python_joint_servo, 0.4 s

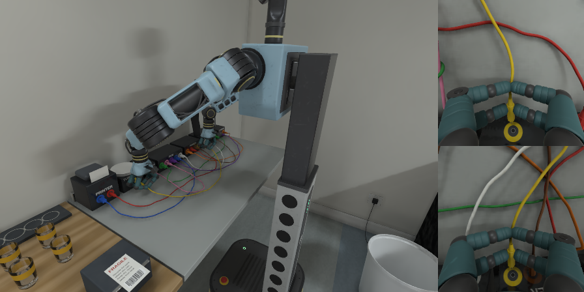R joints 61 39 -99 87 71 -59 -37, 437 -166 20, -2 9 -100, 0 100 9, 0, tips 19 -6 109, 19 7 109, -19 11 108, -19 -11 108. L joints 41 52 -72 86 63 -68 -58, 437 300 20, -3 0 -100, 6 100 0, 0, tips 19 6 109, 19 -7 109, -19 -11 107, -19 11 107. Torso joints 801. Base. Camera -232 823 566, 47 -79 -40, -85 -52 2
right.servo_j([1.061, 0.685, -1.734, 1.513, 1.243, -1.024, -0.643])
right.gripper.move(0.000)
right.move_thumb(0.019, -0.006, 0.109)
right.move_index(0.019, 0.007, 0.109)
right.move_middle(-0.019, 0.011, 0.108)
right.move_ring(-0.019, -0.011, 0.108)
left.servo_j([0.724, 0.914, -1.263, 1.504, 1.093, -1.185, -1.019])
left.gripper.move(0.000)
left.move_thumb(0.019, 0.006, 0.109)
left.move_index(0.019, -0.007, 0.109)
left.move_middle(-0.019, -0.011, 0.107)
left.move_ring(-0.019, 0.011, 0.107)
torso.move(0.801)
base.move(0.000, 0.000, 0.000)

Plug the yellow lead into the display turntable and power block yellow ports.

right.servo_j([1.065, 0.657, -1.723, 1.460, 1.269, -1.031, -0.686])
right.move_thumb(0.019, 0.001, 0.104)
right.move_index(0.019, -0.003, 0.102)
right.move_middle(-0.019, 0.004, 0.103)
right.move_ring(-0.019, -0.003, 0.103)
left.servo_j([0.736, 0.885, -1.255, 1.452, 1.091, -1.175, -1.027])
left.move_thumb(0.019, -0.001, 0.104)
left.move_index(0.019, 0.003, 0.101)
left.move_middle(-0.019, -0.004, 0.103)
left.move_ring(-0.019, 0.004, 0.103)
